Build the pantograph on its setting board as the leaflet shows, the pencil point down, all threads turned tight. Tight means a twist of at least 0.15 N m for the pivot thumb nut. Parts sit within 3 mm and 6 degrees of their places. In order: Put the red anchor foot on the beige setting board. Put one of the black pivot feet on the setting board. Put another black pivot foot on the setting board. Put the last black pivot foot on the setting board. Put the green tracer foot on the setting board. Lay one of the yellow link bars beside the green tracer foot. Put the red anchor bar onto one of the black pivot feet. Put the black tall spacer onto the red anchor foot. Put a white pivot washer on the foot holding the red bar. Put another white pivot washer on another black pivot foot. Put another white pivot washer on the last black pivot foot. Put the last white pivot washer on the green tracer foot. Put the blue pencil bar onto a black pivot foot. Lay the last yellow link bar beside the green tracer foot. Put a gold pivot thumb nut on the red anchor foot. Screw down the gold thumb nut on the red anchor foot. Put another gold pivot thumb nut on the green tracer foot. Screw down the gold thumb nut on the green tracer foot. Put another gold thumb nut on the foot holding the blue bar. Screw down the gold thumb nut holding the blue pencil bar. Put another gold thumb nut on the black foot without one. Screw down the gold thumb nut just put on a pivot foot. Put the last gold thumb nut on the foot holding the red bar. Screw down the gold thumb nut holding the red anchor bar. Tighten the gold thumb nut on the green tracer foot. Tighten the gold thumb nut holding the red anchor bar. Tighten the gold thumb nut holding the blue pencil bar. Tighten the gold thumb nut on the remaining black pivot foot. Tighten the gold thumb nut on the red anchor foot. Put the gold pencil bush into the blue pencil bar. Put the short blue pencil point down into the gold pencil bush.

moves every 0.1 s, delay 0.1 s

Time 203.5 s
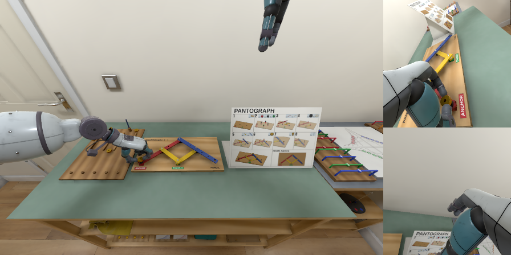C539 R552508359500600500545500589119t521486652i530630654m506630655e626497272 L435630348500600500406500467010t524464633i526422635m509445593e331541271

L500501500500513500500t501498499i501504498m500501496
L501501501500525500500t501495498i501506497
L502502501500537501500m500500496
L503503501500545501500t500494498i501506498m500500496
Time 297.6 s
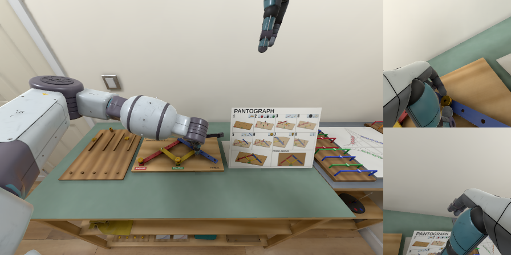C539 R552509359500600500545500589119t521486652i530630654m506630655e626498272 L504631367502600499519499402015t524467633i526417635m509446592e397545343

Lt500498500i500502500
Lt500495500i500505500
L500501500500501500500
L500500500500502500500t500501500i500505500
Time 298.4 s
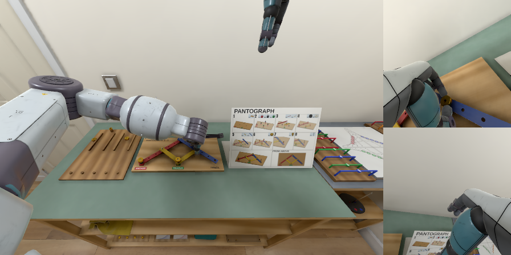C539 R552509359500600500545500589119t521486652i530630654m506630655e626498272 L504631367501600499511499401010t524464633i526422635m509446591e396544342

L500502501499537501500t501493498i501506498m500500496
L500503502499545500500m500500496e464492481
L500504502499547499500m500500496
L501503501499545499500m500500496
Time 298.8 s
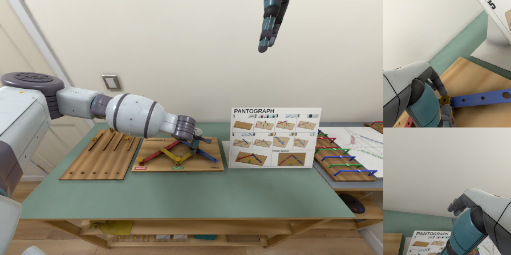C539 R552509359500600500545500589119t521486652i530630654m506630655e626498272 L504631368498600498457498410009t525463632i526422635m509446586e384540337

L501503501499541499500m500500496e484489489
L501503501498537499500
L501503501498533499500m500500496
L501503500499529500500e503485501
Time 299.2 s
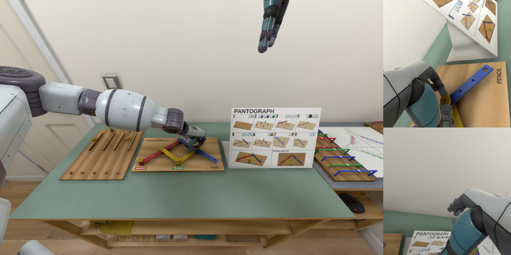C539 R552509359500600500545500589119t521486652i530630654m506630655e626498272 L504632368498600499418497443009t525463632i526422634m509446581e379535334

L501503500499526500500
L501503500499524500500t500494498m500498499
L501503500498523499500
L501503500499523500500
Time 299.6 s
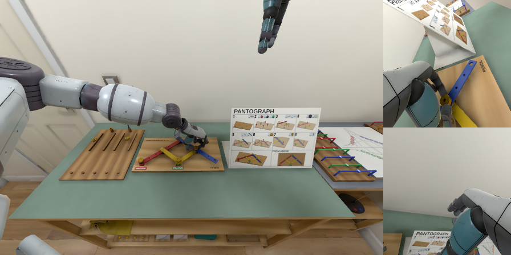C539 R552509359500600500545500589119t521486652i530630654m506630655e626498272 L505632369498600500403497474010t524463632i526422634m509444579e381531335

L501503500499525500500
L502503499499527500500e508514506
L502503499498530500500
L502502499498533500500
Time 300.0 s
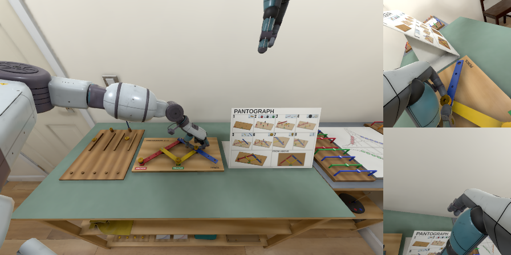C539 R552509359500600500545500589119t521486652i530630654m506630655e626498272 L505632369497600500401497510010t524463632i526422634m509444579e384535337

L502502499498539500500e523519513
L502502499499544500500
L502502498499550500500e542513520
L502502498498555501500
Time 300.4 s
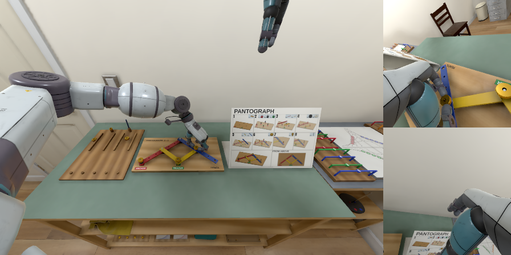C539 R552509359500600500545500589119t521486652i530630654m506630655e626498272 L506632368498600502422498563010t524463632i526422635m509444579e394542342

L502501498498558501500e557507522
L502502498498559501500e559503520
L501501497498559501500
L501502497499558502500e552498513
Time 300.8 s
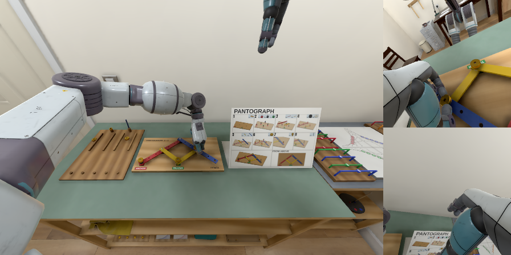C539 R552509359500600500545500589119t521486652i530630654m506630655e626498272 L506632367500600501491499600010t524463632i526422635m509444579e414544349

L500502498499549502500
L500501499499538502500e532494506
L500501499499522502500
hold
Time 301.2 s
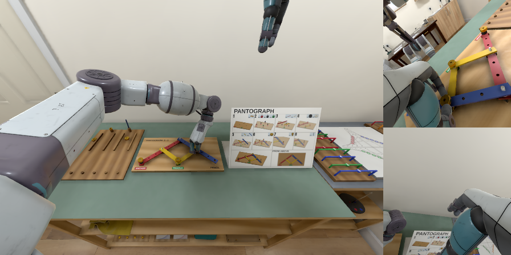C539 R552509359500600500545500589119t521486652i530630654m506630655e626498272 L506632367499600500543500590010t524463632i526422635m509444579e426542352

hold
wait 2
Lt500497499i500503499
L501501500500499500500t500499500i500501500
Lt500501500i500499500
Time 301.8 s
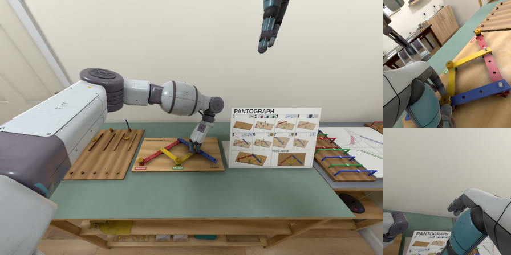C539 R552509359500600500545500589119t521486652i530630654m506630655e626498272 L506632367498600501544500590010t524463632i526422635m509444579e427542352

L500501500500497500500
L501500500500487500500t500502500i500499500
L501499501500474500500t500502500i500499500e483503497
L500498502499459500500t500503500i500498500
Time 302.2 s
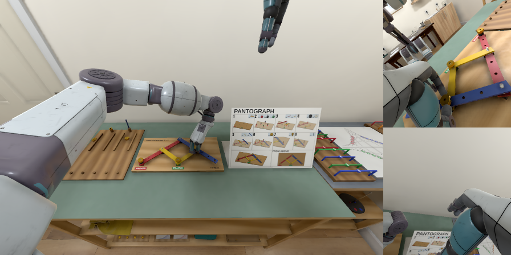C539 R552509359500600500545500589119t521486652i530630654m506630655e626498272 L506632367498600501533500594013t524465632i526420635m509444579e424543351

L499497502499449500500t500502500i500497500m500501503e459503491
L498497502499443499500t500500501m500501507
L498497502499441499500t500500501m500500507e443499483
L498498502499441499500m500500508
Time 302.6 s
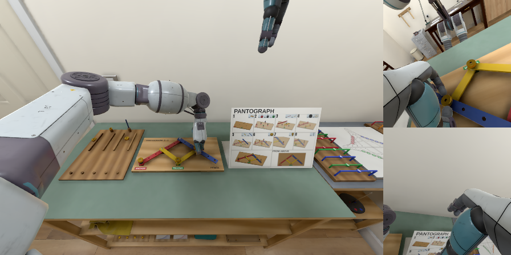C539 R552509359500600500545500589119t521486652i530630654m506630655e626498272 L506631367498600499465500594015t524467633i526417635m509445583e406544347

L499498501500442499500m500500507e443492477
L498499501500446499500m500501506
L498499500500451499500e458485479
L498499500500457499500
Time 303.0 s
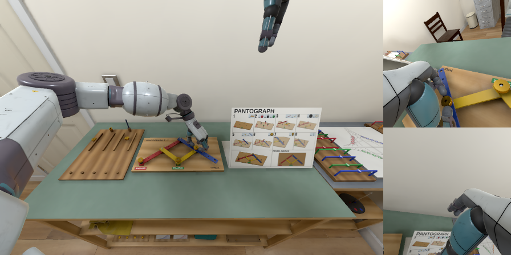C539 R552509359500600500545500589119t521486652i530630654m506630655e626498272 L505630368499600497410500543015t524467633i526417635m509445592e388540339

L499499500501462499500e477478486
L499499500501468499500
L499499500501472499500
L499500499500476499500e492489494
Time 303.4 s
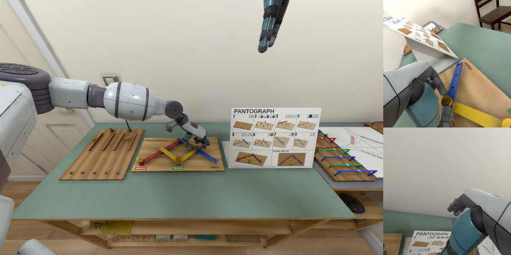C539 R552509359500600500545500589119t521486652i530630654m506630655e626498272 L505630369501600497400500495015t524467633i526417635m509446592e381532335

L499500500501478500500e493495495
L499500500501478500500
L499500500501478500500
L499500499500477500500
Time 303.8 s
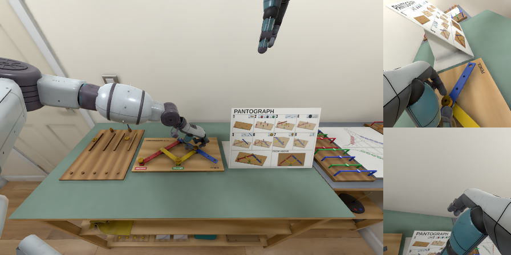C539 R552509359500600500545500589119t521486652i530630654m506630655e626498272 L505631368502600498407501464015t524467633i526417635m509446592e379531333

L499500499500475501500
L499501499500470501500
L500501500501466501500e502517503
L499501499501461501500
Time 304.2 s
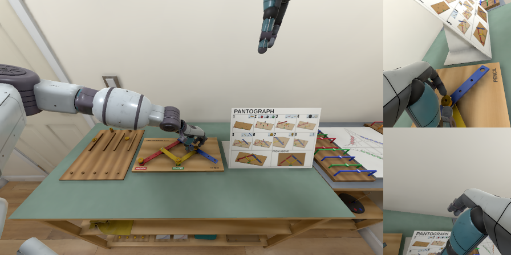C539 R552509359500600500545500589119t521486652i530630654m506630655e626498272 L504631368502600497426499433015t524467633i526417635m509446592e378537333

L500500499501458501500e520512513
L500501498500453501500
L500502498500451502500e541510523
L500503497500455502500
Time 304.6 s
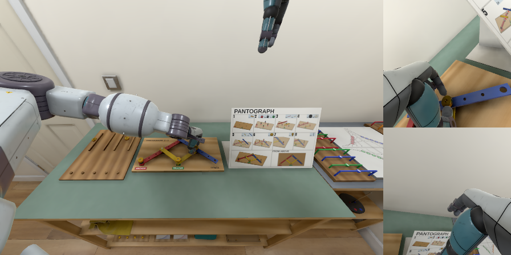C539 R552509359500600500545500589119t521486652i530630654m506630655e626498272 L504631368503600498477499403015t524467633i526417635m509446592e387542339

L501501498500464503500e540506519
L500501498500479503500
L500500499500491502500
hold
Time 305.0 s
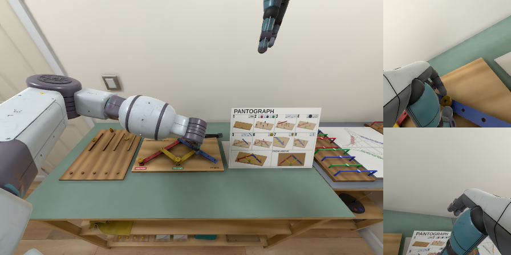C539 R552509359500600500545500589119t521486652i530630654m506630655e626498272 L504631367502600499518499402015t524467633i526417635m509446592e397544343

hold
hold
L501501500500501501500t500496500i500503500
Lt500495500i500505500
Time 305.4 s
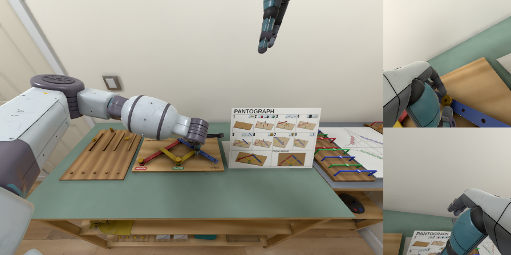C539 R552509359500600500545500589119t521486652i530630654m506630655e626498272 L504631367502600499519499402015t524467633i526417635m509446592e398544344

L500501500500502500500
L500500500t500502500i500505500
L500500500500502500500t500501499i500501499
L500501500500504500500t500498498i500503498m500500498
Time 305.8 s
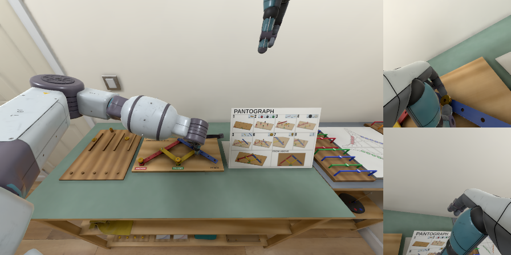C539 R552509359500600500545500589119t521486652i530630654m506630655e626498272 L504631367501600499517499401011t524465633i526422636m509446592e398544343

L500502501500514500500t501494497i501504497m500501496
L500502501499525500500t501494498i501505498e477493490
L500503502499538500500t501494499i501506499m500500496
L500504502499547500500t500495499m500500496e463489481
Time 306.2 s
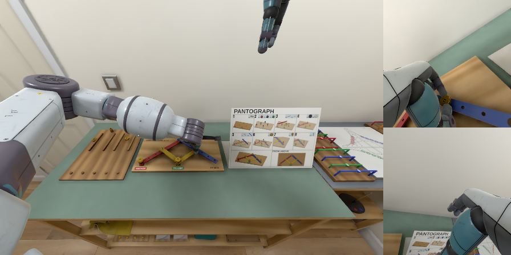C539 R552509359500600500545500589119t521486652i530630654m506630655e626498272 L504632367500600498494498400008t525463632i526423634m509447589e390542340

L500504502499549499500m500500496e467488481
L500504502499546499500t500494499m500500496e476487485
L500504501499541499500i501505498m500500496e483487489
L500504501498537500500m500500496e493485495
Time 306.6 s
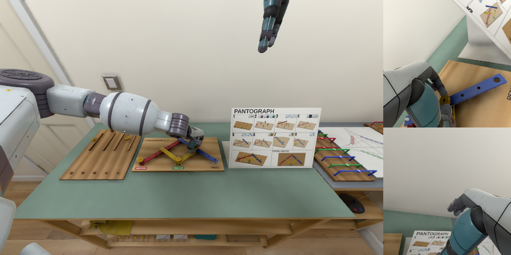C539 R552509359500600500545500589119t521486652i530630654m506630655e626498273 L504632368498600499435498424008t525463632i527423634m509446584e380536335

L500503501498533499500e501484499
L500504501499529499500t500495499m500499497
L501503501499526499500e504496502
L501503500499524500500e502505502
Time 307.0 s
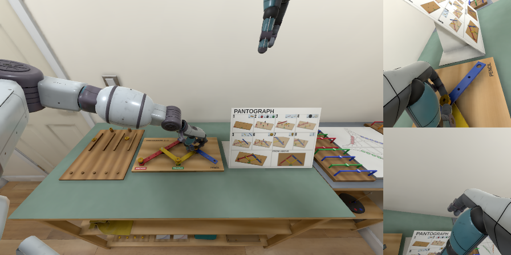C539 R552509359500600500545500589119t521486652i530630654m506630655e626498272 L505632368498600499409498459008t525463632i526422635m509446580e381531334

L501503500498523500500
L501503499499524500500
L501503498499526500500
L502502497499529500500
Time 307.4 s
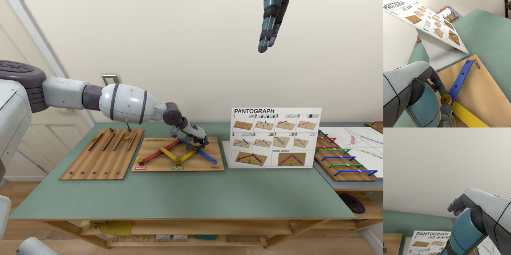C539 R552509359500600500545500589119t521486652i530630654m506630655e626498272 L505632369498600500401498489009t525463632i526421635m509445579e382535335

L502502497498533500500e515517509
L502503496498537500500
L501502496499544501500
L501502495499550501500t500496499i501508497m500499500e538516519
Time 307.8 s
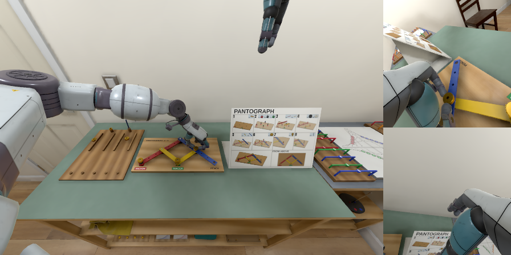C539 R552509359500600500545500589119t521486652i530630654m506630655e626498272 L506633369498600500406498534007t525460632i526422635m509445579e389542339

L500502495498554500500e546511521
L500501496498555500500t500497500i501507498e551507521
L499501497499556501500i501505499e553504519
L499501497499556501500t500497499i501505499
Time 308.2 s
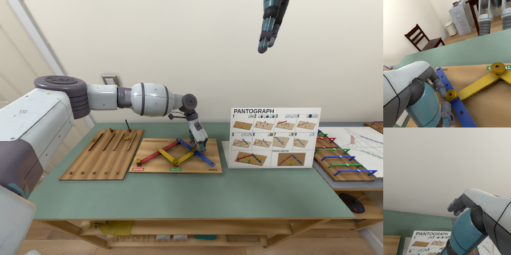C539 R552509359500600500545500589119t521486652i530630654m506630655e626498272 L506633368499600501452499588000t525456631i527428633m509444579e407545347

L499500497499556501500t500497499e551497514
L498501497499551501500t500496499i500504499e545489511
L498500498500531502500i500503500
L498500500500512502500t500497500i500503500
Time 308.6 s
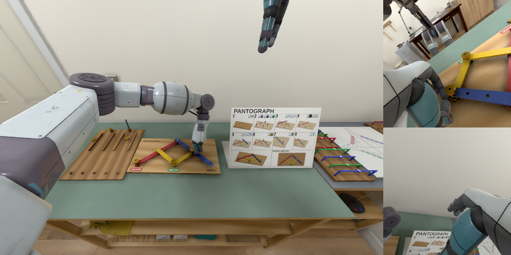C539 R552509359500600500545500589119t521486652i530630654m506630655e626498272 L506633367500600500522500598000t525453630i528432633m509444579e423543351

Li500504499
L497501502500500500500t500497500
Li501504499
L500500500500500500500i501504499
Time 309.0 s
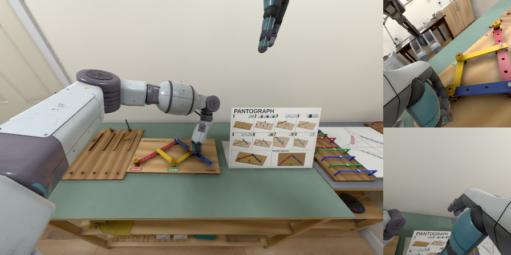C539 R552509359500600500545500589119t521486652i530630654m506630655e626498272 L506633367498600500526500597000t525451631i528433633m509444579e424543351

Lt501497500i501505499
hold
hold
Lt500496498i500505498
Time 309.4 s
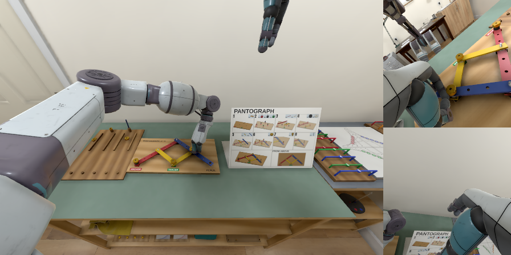C539 R552509359500600500545500589119t521486652i530630654m506630655e626498272 L507632366498600500527500596000t525450632i528434634m509444579e425543351

L499499501i501505498
L499489501500498500500t500501499i500499499m500501502
L499477501500494500500t500511502i499488500m500501508
L498474501500483499500t500519502i498483501m500501509e480488496
L496480499500471499500t500517502i498482501m500500508e471492494
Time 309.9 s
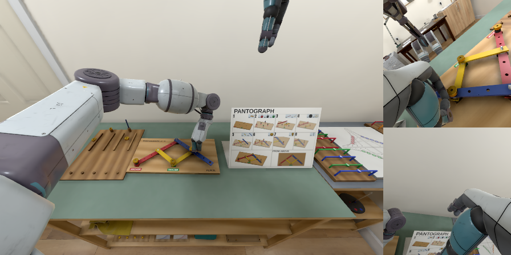C539 R552509359500600500545500589119t521486652i530630654m506630655e626498272 L506627367498600500522500598000t524456632i527428634m509446584e421540351

L494489499499462499500m500500507e462497491
L495495500499459499500i499495500e459501489
L495499500499457499500e455502486
L495500499499457499500e453501483
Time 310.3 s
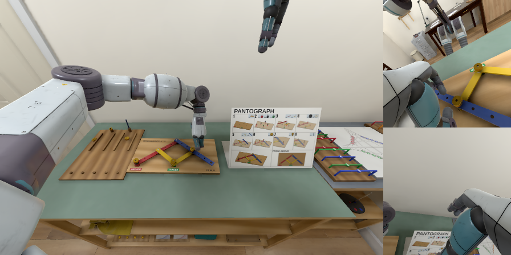C539 R552509359500600500545500589119t521486652i530630654m506630655e626498272 L505623366498600499472501596019t524469634i526414635m509446592e406539347

L495499499499457498500e452499481
L495499499500457498500e453497479
L495500499500456499500e455496478
L495500499500456499500e458492477
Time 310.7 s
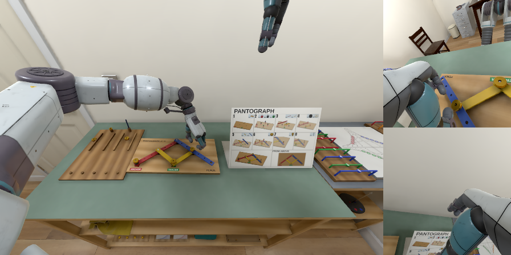C539 R552509359500600500545500589119t521486652i530630654m506630655e626498272 L503623366500600498424501565020t524470634i525414635m509446592e389537339

L495502499500458498500e461490477
L495503499501460498500e470487480
L496506499501468499500
L498508499500478499500
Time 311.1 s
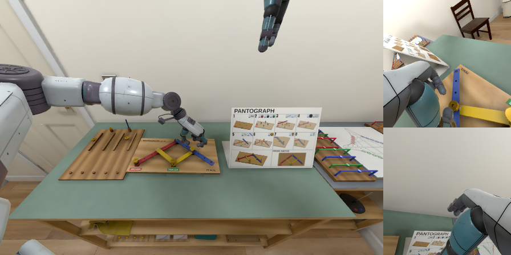C539 R552509359500600500545500589119t521486652i530630654m506630655e626498272 L501624366501600499401501515020t524470634i525414635m509446592e377533332

L500508499500489499500
hold
L501500501
hold
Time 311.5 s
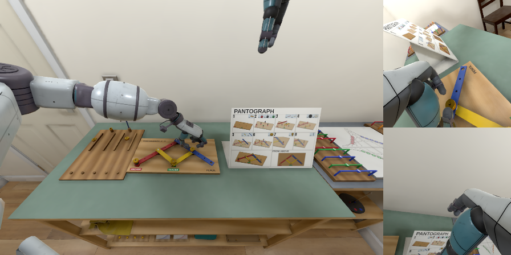C539 R552509359500600500545500589119t521486652i530630654m506630655e626498272 L500626366502600499400502501020t524470634i525414635m509446592e376532331

hold
L499505499502499500500t500497499i500503500
L498511498503499501500i500502499
L498514498t500498500i500501500
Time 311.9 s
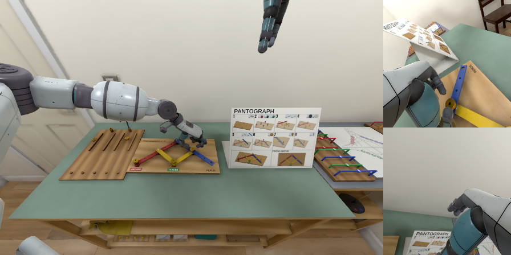C539 R552509359500600500545500589119t521486652i530630654m506630655e626498272 L500628366502600501400502500017t524468633i525416635m509446592e375533331

L499512499501500500500i500501500
L500507500t500498499i500503499m500500498
Lt500501500i500500501m500500501
Lt500498499i500502499m499500500
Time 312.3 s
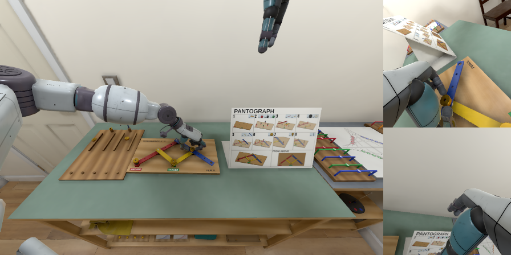C539 R552509359500600500545500589119t521486652i530630654m506630655e626498272 L500631366502600502400502500015t524467633i526417635m509446592e376534331

Lt500501501i500499501m500500501
hold
Lt499498501i500503501
L500499501500501500500t500495500i501505500
hold
L501499500500502500500i501505500
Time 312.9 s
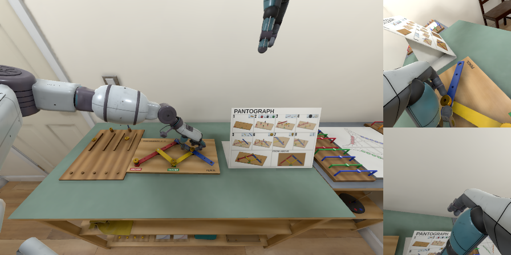C539 R552509359500600500545500589119t521486652i530630654m506630655e626498272 L500631366502600502400502501011t524464634i526420636m509446592e376534331

L501500500500502500500t500501499i500502499
L500500500500503500500t500498498i500504498m500500498
L500501500500509500500t501495497i501505497m500501496e504502503
L501501500500520500500i501505497
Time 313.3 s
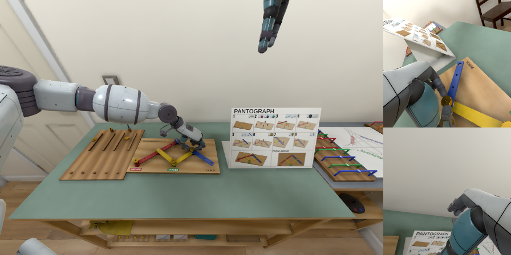C539 R552509359500600500545500589119t521486652i530630654m506630655e626498272 L500631366502600502400501504010t524464633i526422635m509446591e376535332

L502501500500532501500t500493498i501507498m500500496
L502502499500542501500t500494498m500500496e526517517
L502502499500549501500m500500496
L502502499500554501500t501494498m500500496e547510525
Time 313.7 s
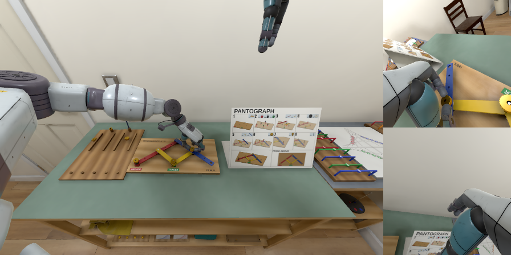C539 R552509359500600500545500589119t521486652i530630654m506630655e626498272 L501631365502600503413500548008t524463633i526423635m509446586e385540337

L502501499499557502500m500500496
L502501498500559502500e558501525
L500502498500560502500m500500497e557499522
L500501499501560503500e554494518
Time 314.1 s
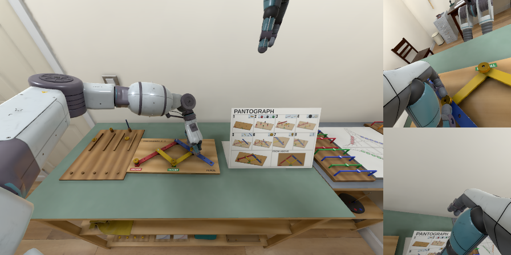C539 R552509359500600500545500589119t521486652i530630654m506630655e626498272 L501631365503600501472500596008t524463633i526423635m509446582e405542347

L499501499501560503500m500499498e552493515
L499501499501559503500
L499501499501554503500e535490507
L499501499502545503500m500499499
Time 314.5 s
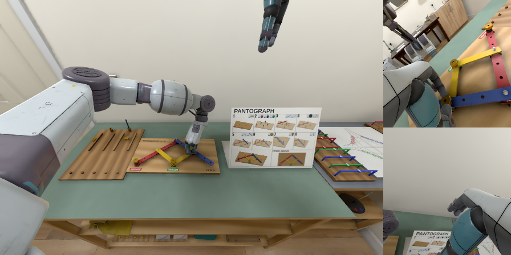C539 R552509359500600500545500589119t521486652i530630654m506630655e626498272 L501631364503600500551499586008t524463633i526423635m509445580e421540351

L499501500502530502500
L499502500501515501500
hold
hold
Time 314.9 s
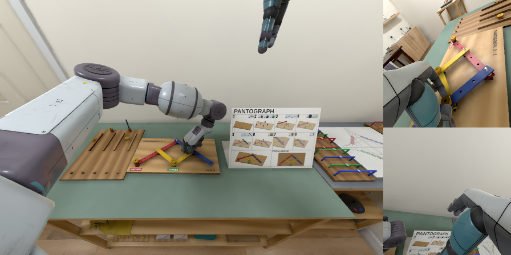C539 R552509359500600500545500589119t521486652i530630654m506630655e626498272 L501632363502600500578499562009t524463633i526423635m509444579e425539352

L500501501501499501500t501495499i501505498
L500501501501498501500t500498500i500502500
L500501501501497501500t500501500i500499500
L500501501501495500500e500497500
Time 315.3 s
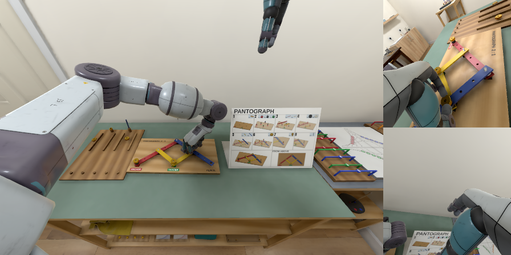C539 R552509359500600500545500589119t521486652i530630654m506630655e626498272 L501632363501600501577499563009t524463633i526423635m509444579e426539352

L500500501500485500500t500501500
L501498502500472500500t500501500i500499500
L501497502499457501500t500504501i499497500e482507497
L501496503499447500500t500504500i499496500
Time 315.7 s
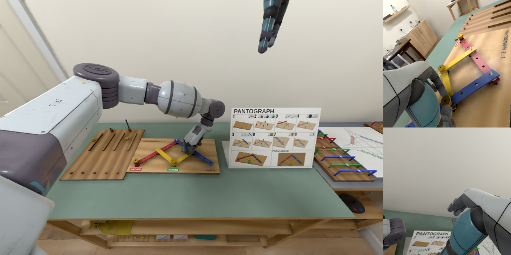C539 R552509359500600500545500589119t521486652i530630654m506630655e626498272 L501631364500600501558499581012t524465633i526421635m509444579e422540351

L500497503499441500500t500502500e461506491
L499498503499440500500m500500501
L499498502499440500500t500499500i500499500m500501506e449502484
L499500502499440499500m500502509e445500480
